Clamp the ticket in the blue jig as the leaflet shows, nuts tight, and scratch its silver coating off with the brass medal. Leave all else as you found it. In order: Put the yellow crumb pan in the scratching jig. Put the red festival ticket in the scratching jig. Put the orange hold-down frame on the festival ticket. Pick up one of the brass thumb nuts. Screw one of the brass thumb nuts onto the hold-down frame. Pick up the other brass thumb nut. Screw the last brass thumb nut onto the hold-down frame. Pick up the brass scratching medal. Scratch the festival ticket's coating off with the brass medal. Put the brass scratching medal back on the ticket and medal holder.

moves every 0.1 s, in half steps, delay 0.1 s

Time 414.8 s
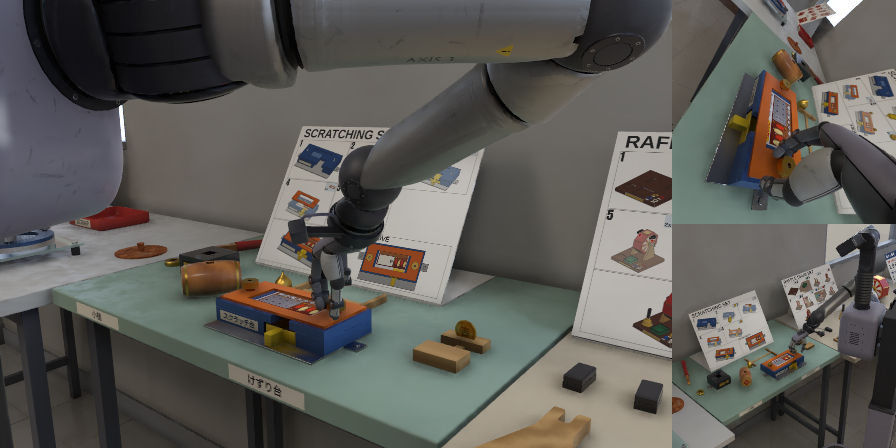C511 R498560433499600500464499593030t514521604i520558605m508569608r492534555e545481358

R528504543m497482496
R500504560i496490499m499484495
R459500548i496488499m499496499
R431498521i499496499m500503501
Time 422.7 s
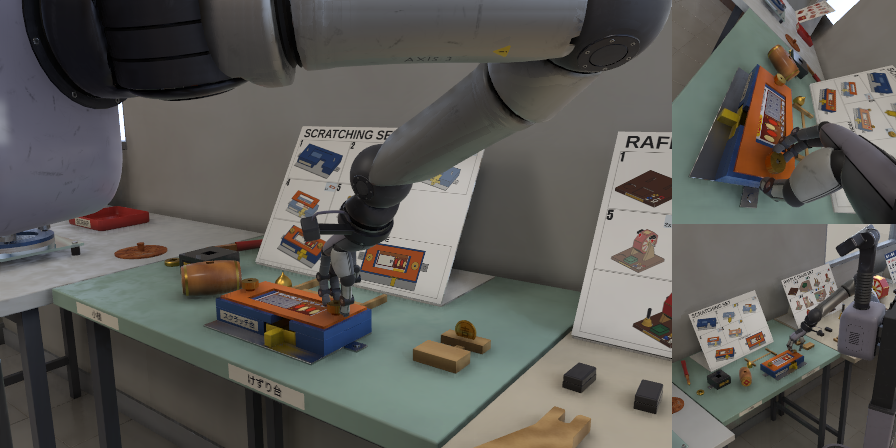C511 R501560436499600500464500593029t513521604i522564606m505561606r492534555e545481359

R468500539i498493499m500498499
R446498516i499497500m500502500
R465496490i500500499
R492498477t506506500i500501500
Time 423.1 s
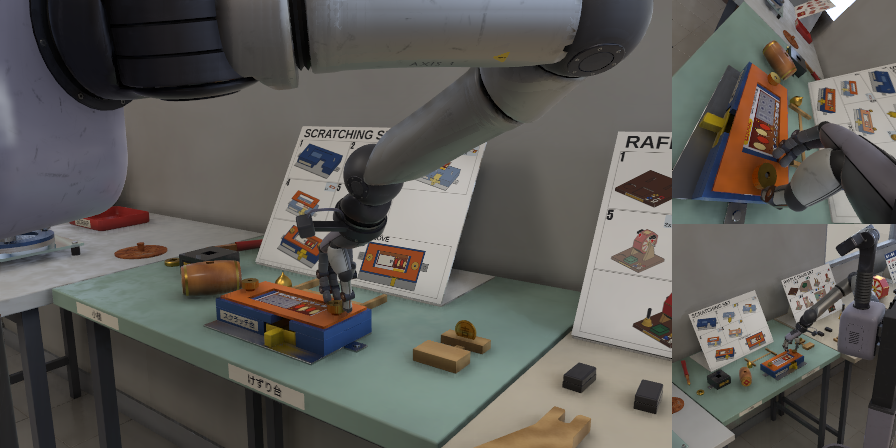C511 R498561441500600500465500594030t504514604i520557605m505557605r492534555e545481366

R504498478t513508500
Rt511509500
Rt507507499
hold
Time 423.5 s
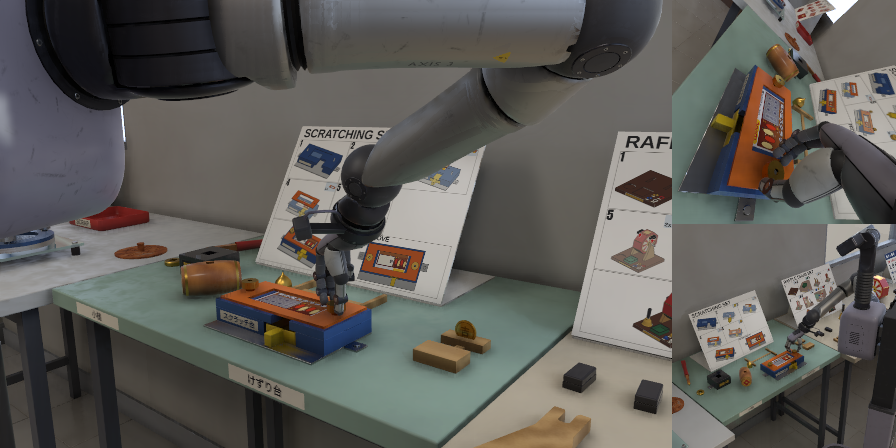C511 R498561438499600500465500594025t514520605i520558605m505558605r492534555e545481363

Rt502504499
R500498500t499503499
hold
Rt497502499
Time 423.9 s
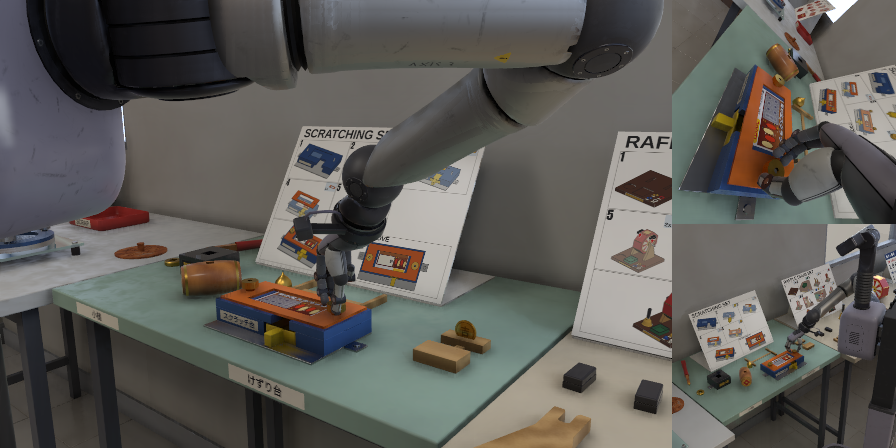C511 R499561438499600500465500594023t517522604i520558605m505558605r492534555e545481363

Rt497502500
R498500502t496499500i500496500m500496500
Rt496498500
R500502502i500496500m500496500
Ri500496500m500496500
Rt499500500i500496500m500496500
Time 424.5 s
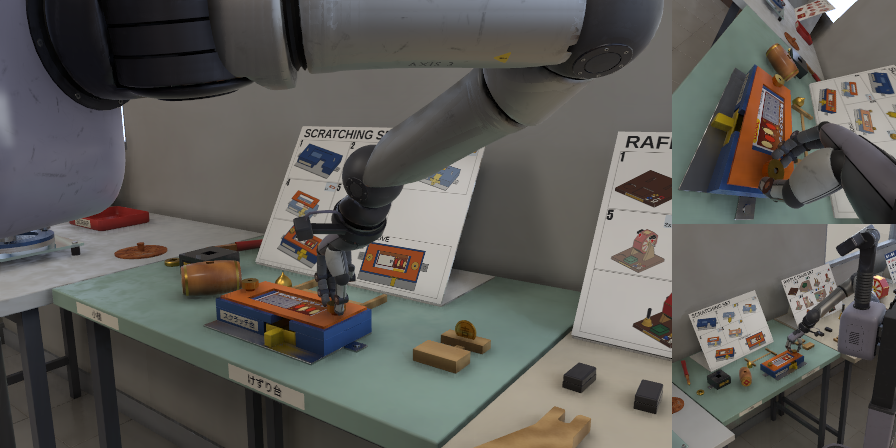C511 R499561438499600500465500594022t514520604i520555605m505555605r492534555e545482363

Ri500495500m500495500
Rt500504499i500499499m500499499
Rt501512498i499496498m500496498r500500498
Rt502519495i499493497m500494496
Ri499492497m500493496r500500497
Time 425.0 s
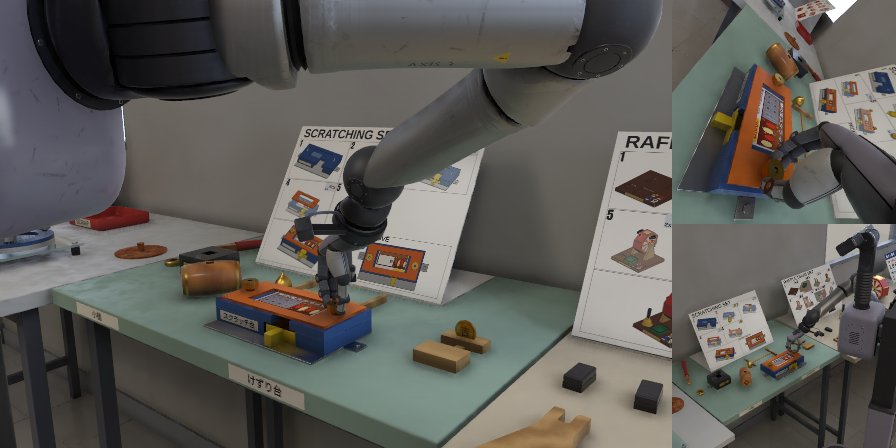C511 R499561438499600500465500594018t513521604i520552605m505552605r492534554e545482363

Rt502517495i499490497m499491496
Ri498490497m499491497r500500498
Rr500500498
Rt502517495r500500498
R498500498
Rr500500498
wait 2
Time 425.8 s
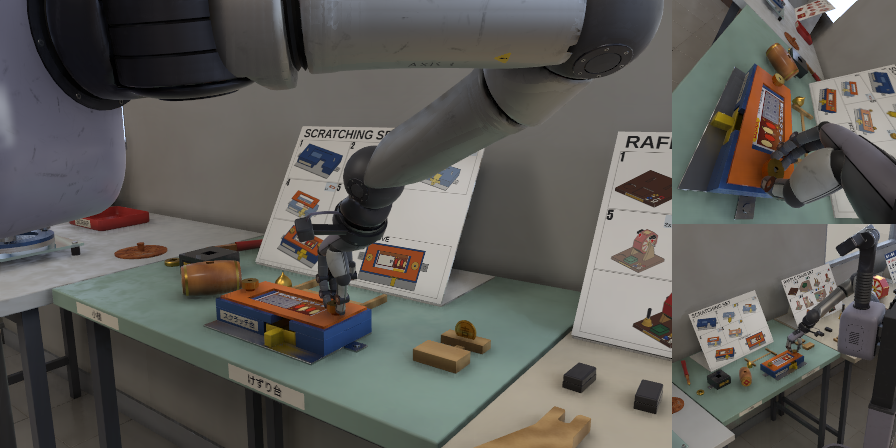C511 R499561438499600500465500594017t513522604i520552605m505551605r492534549e545482363

R496500498498516500500r500501498
R494500495498530500500
R494500495500542498500
R496500498500546498500
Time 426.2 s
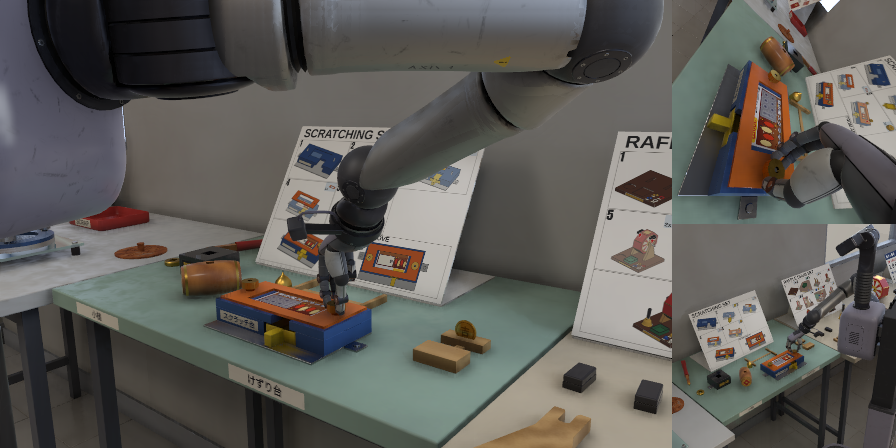C511 R499561438499600499474501597017t511523604i520552605m505552605r492535547e545482363

R496500498500548500500t505517495r499501500
R498500498500548500500
R498500498500540500500
R498498500500496500500t509517495m500489495
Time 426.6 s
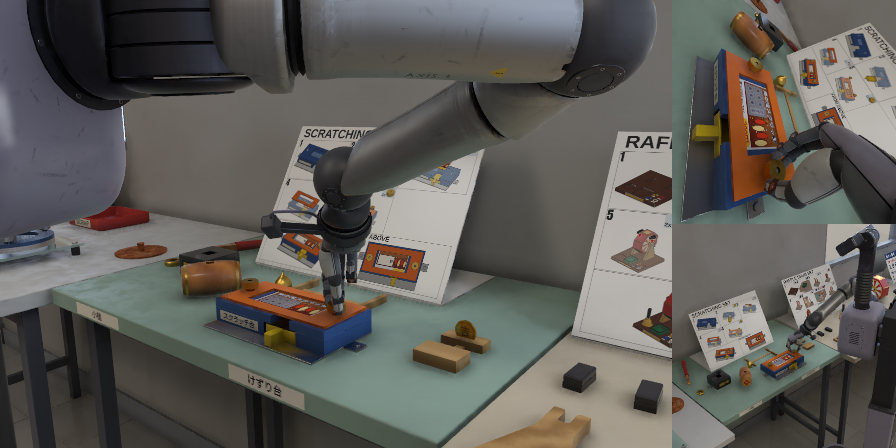C511 R499561438499600500501500600017t508523604i520551605m505553606r491536547e545485364

hold
R500498498500484500500
Rt503516495
hold
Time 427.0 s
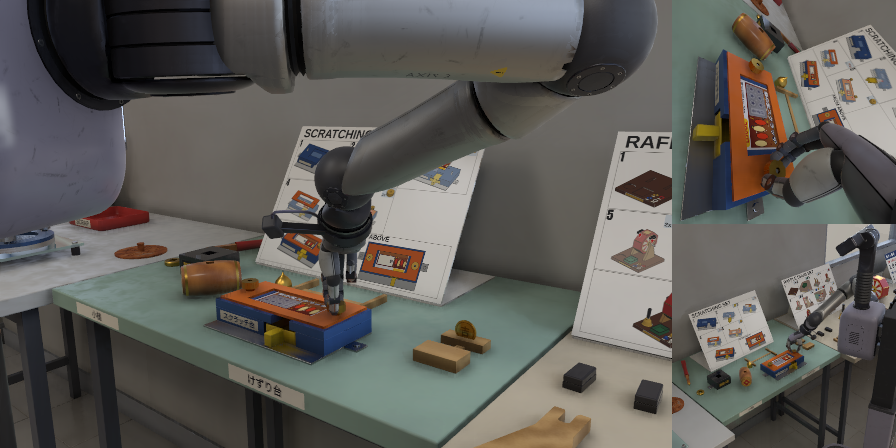C511 R499561438499600500496500600016t514524604i520551605m505553605r491536547e545485364

Rt502517495m499488495
R500500498500506500500t503526490i498487495m499484492
R500500496500514498500t503527489m499483491
R502498496500522498500i498486494
R502498498500524498500
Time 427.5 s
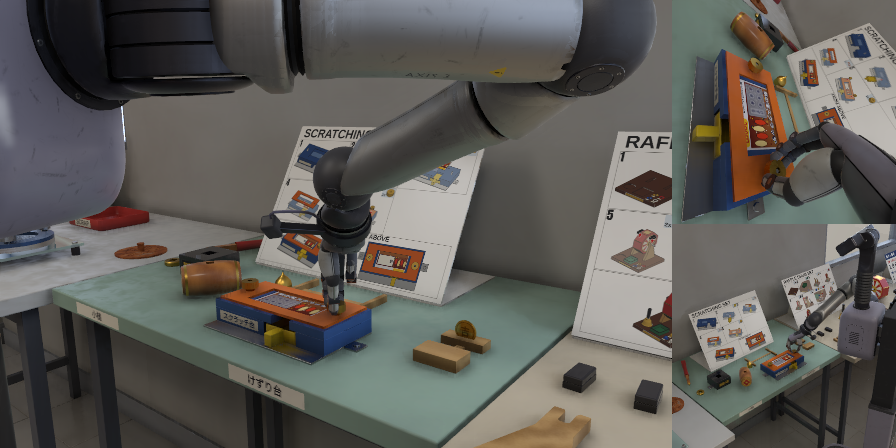C511 R498561438500600500499500600015t513525604i520550605m505553605r491536547e545485364

R502498498500526500500
R502498498500526500500m500482491
R502498498500526500500
R502498498500524498500
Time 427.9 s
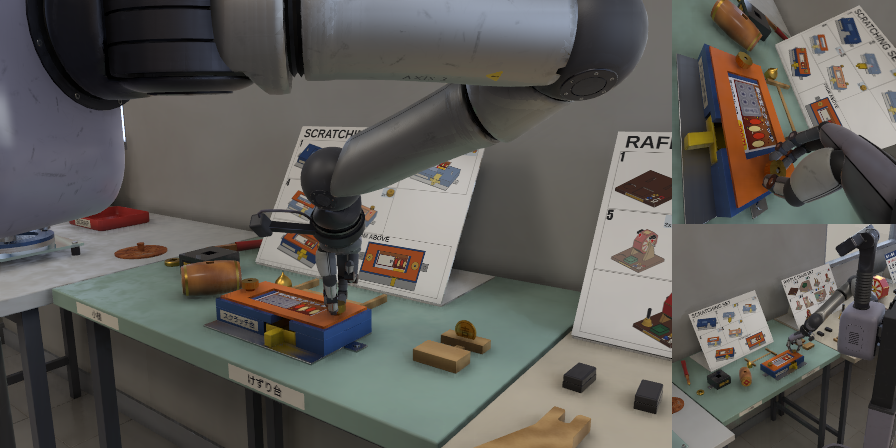C511 R498561438500600500513500599014t512525604i521549604m503553605r491536547e545486366

R500498498500524498500
R500498498500524498500
R500498498500526500500i495485494
R500498498500526500500
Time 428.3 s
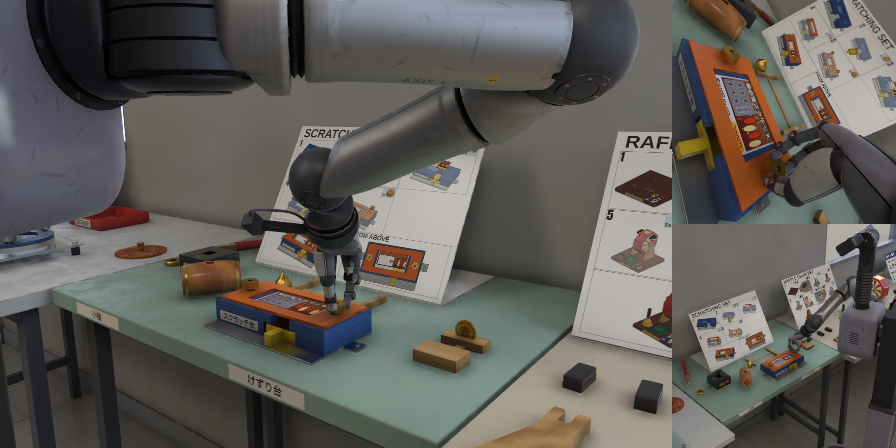C511 R499561438500600500526500597012t511526603i522550605m499550604r491536547e545486368

R500498498500526500500
R500498498500524500500
R500498498500520500500
R500498498500516498500
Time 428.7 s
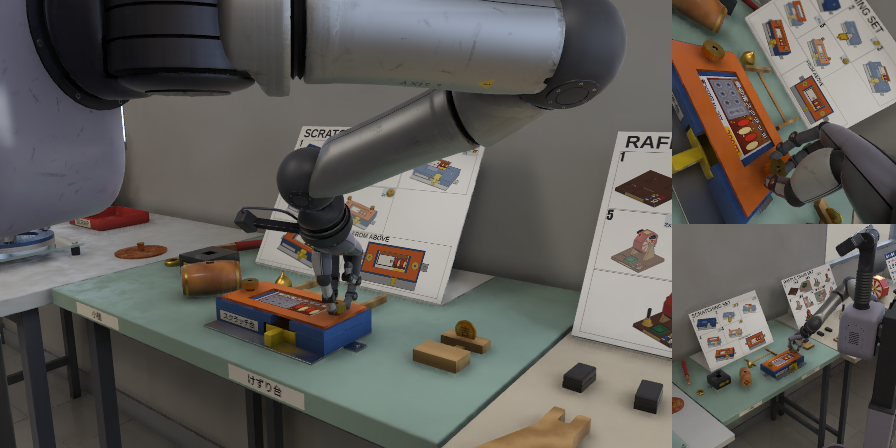C511 R499561438500600500539500592012t510526603i521550605m499551604r491536547e544487372

R502500498500514498500t507525489i496484493m505483491
R502500498500512500500
R502498498500510500500
R500498496498510500500t508526489i498485493m503483491
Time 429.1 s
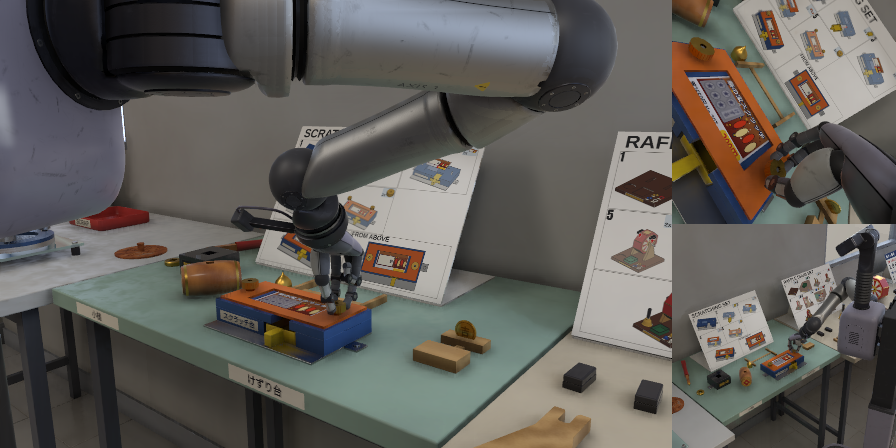C511 R499561438500600501546500589014t510525603i519551605m501551605r491536547e543488374

R500498496498514500500
R498498496500518500500i497484493m502484491
R494498497500522500500i495482493m499486493
R492498499500522500500
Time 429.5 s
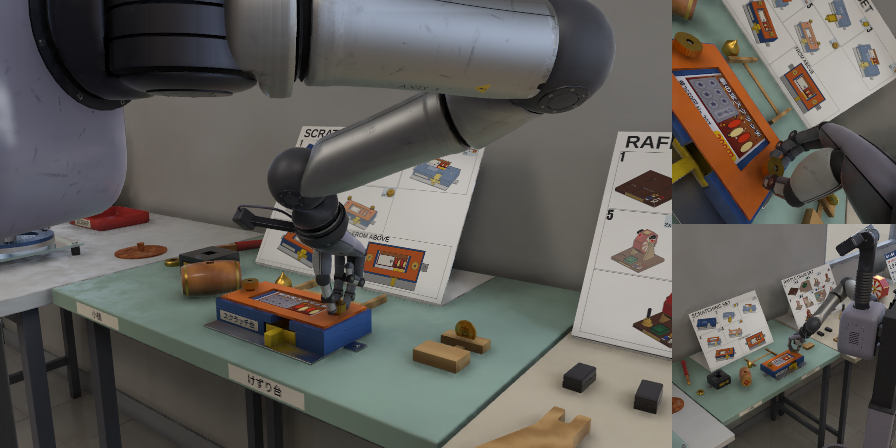C511 R500561438500600500553500585015t512524604i521552605m508552605r491536547e543488375

R490498499500516500500
R492498499500510500500
Rt508526489i500482492
hold
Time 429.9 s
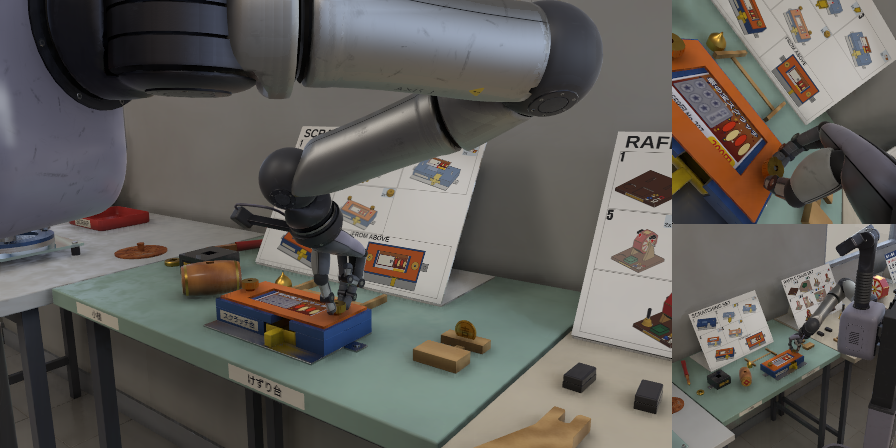C511 R499561438500600500561500579016t510524604i517553606m507552605r491536547e542489378

hold
hold
R494498497500508500500
R494498497500514500500
R494498497500520500500t509526489i498481492m497485492
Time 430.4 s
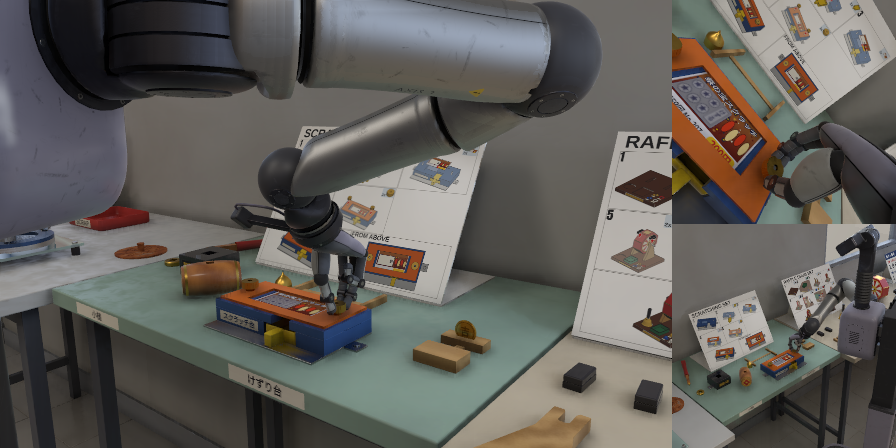C511 R500561438500600500563500578015t511524604i519553605m507552605r491536547e542489378

R494498497500524500500
R494498497500524500500
R492498499500524500500e494512517
R492498499500524500500
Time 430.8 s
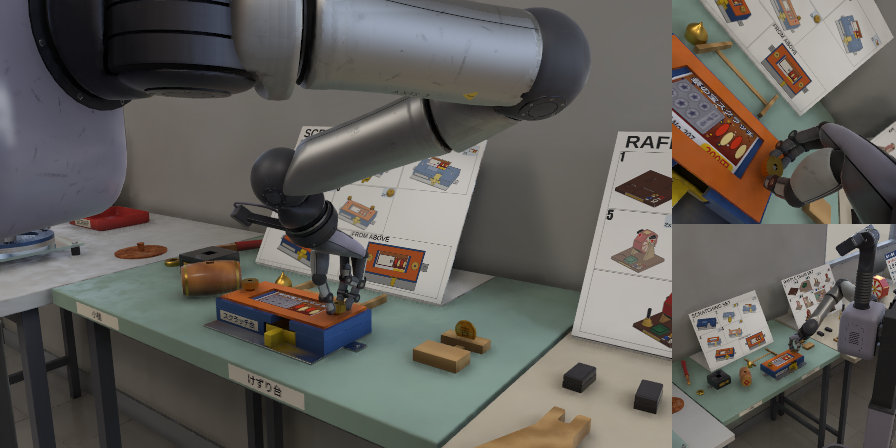C511 R500561437500600500572500570014t511525603i522552605m506551605r491536547e541489381

R492498499500522500500
R492498499500516500500t512526489i494481492
hold
hold
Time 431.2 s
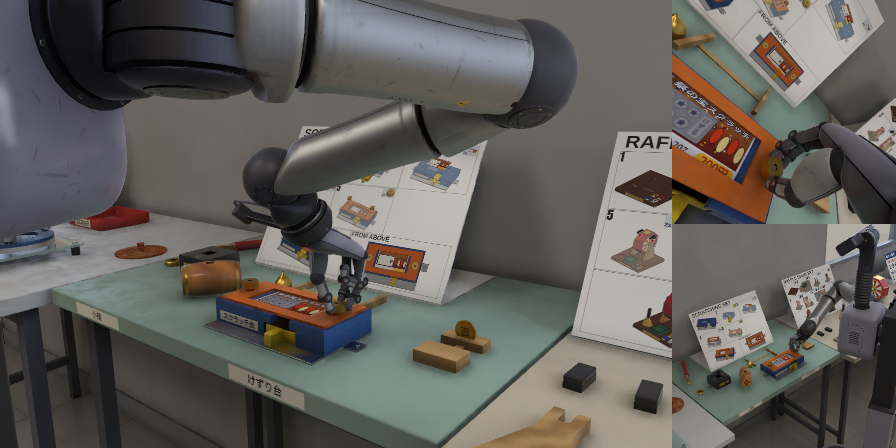C511 R500561437501600500580499560014t509525603i521552605m506552605r491536547e540491384

R494498497t514526488i499481492
hold
hold
R496498502500500500500
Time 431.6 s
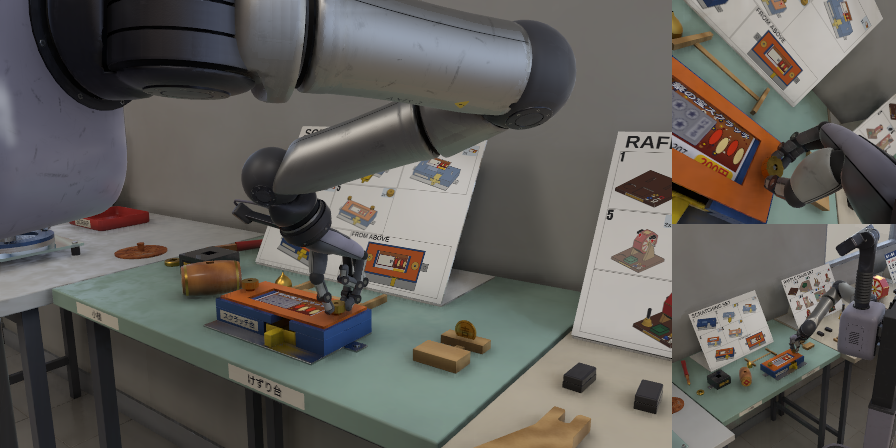C511 R500561437501600500581500559015t510525603i519553606m506552605r491536547e540491384

R496498502t512526489i496480491
hold
hold
Rt508517494i499487495m499491496
R492498501t502503499i501498499m500499499
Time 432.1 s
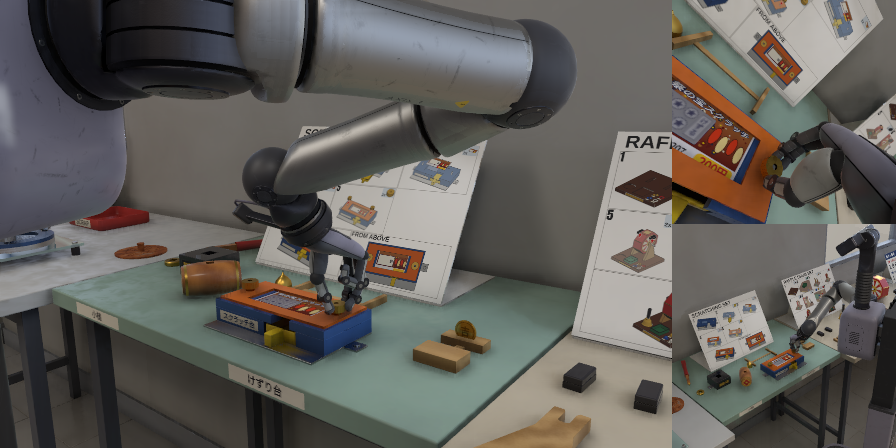C511 R500561437501600500580500560015t511524604i519553605m506551604r491536547e540491384

R492498499500502500500t500499500i501501500m500502500
Rt500498500i500502500m501503500
Rt501496500i500503500m500503500
Rt501494500i500506500m500506500r500499501
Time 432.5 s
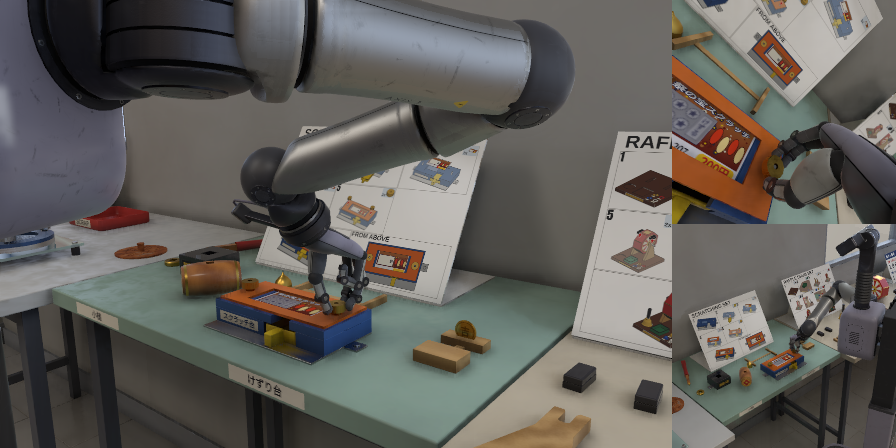C511 R499561437501600500581500559019t510523604i520556606m506554605r491536547e540491384

Rt501492501i499510500m500510500r500499504
Rt501494501i500507500m500509500r501498505
Ri500503500m500505500r501499505
Rt501499500r500499504
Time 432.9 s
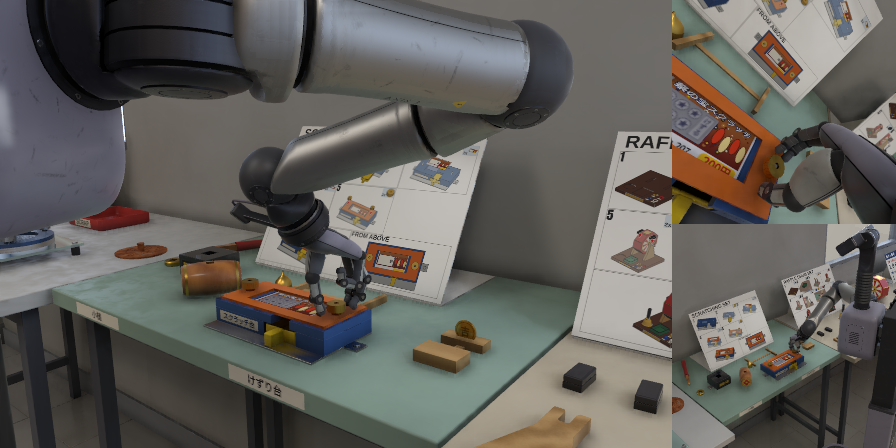C511 R499561437500600500581500559037t512515604i520565606m506564605r491534551e540491385

Rr500500503
Rr500500502
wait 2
R498490500
R498474500500498500500
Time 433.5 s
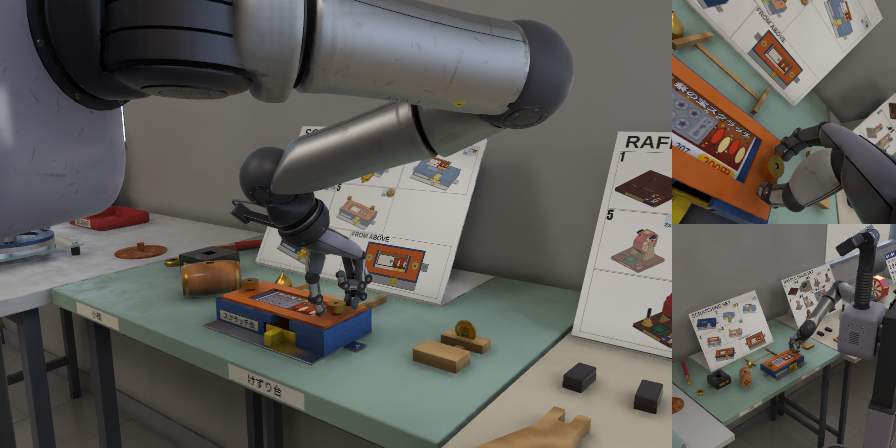C511 R499561437500600500581500559037t512515604i520564606m506565605r492534555e540491385

R510458499500494500500
R539456496500490500500
R571462492500486500500
R602478487500482500500
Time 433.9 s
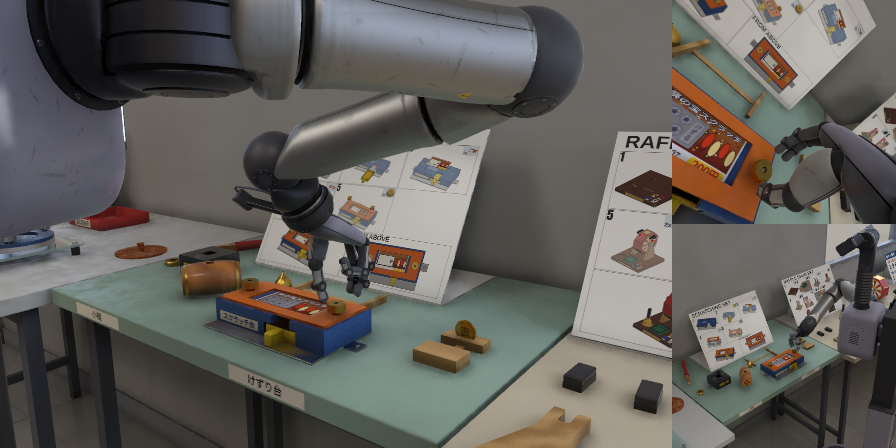C511 R501556437500600500579500561037t512515604i520564606m506565605r492534555e541488381

R620490485500480500500
R623496483500480500500
R614498484500480500500
R602498487500484500500
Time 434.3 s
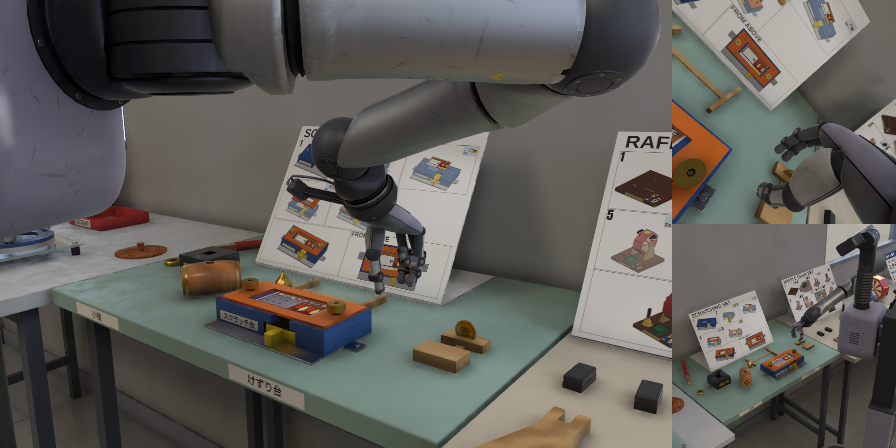C511 R520553435500600500572500570037t512515604i520564606m506565605r492534555e545484360

R590500490500486500500
R573504492502490500500
R555510492502492500500
R533520495500494498500
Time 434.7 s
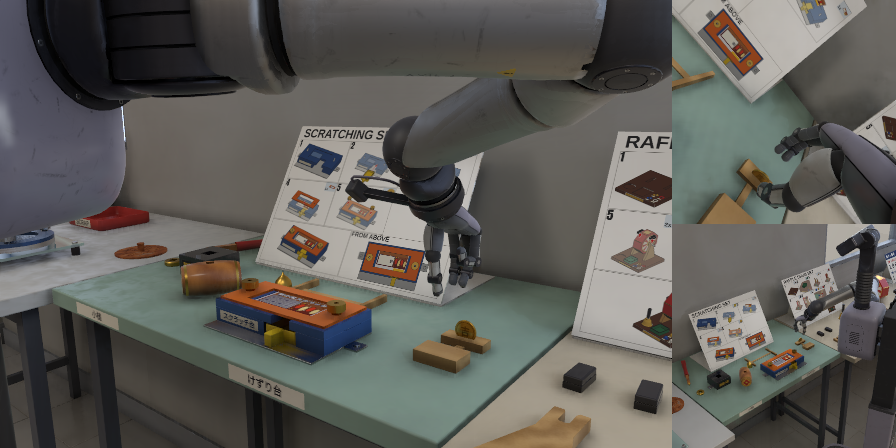C511 R537553433500600500565501576037t512515604i520564606m506565605r492534555e545484347

R514522498
R502518500
R500508500500498500500
R498502500
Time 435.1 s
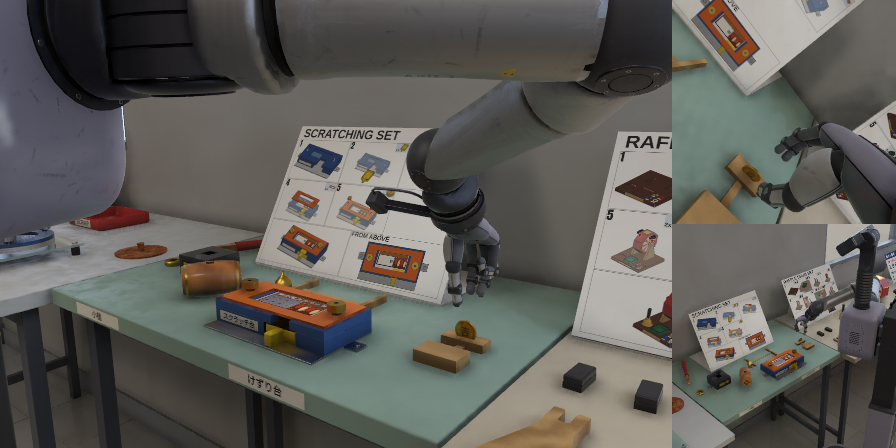C511 R541557432500600500563500577037t512515604i520564606m506565605r492534555e544485346

hold
hold
R498516504t500502500i500496499m500498500
R498534504500502500500t500505500i500494499m500495500
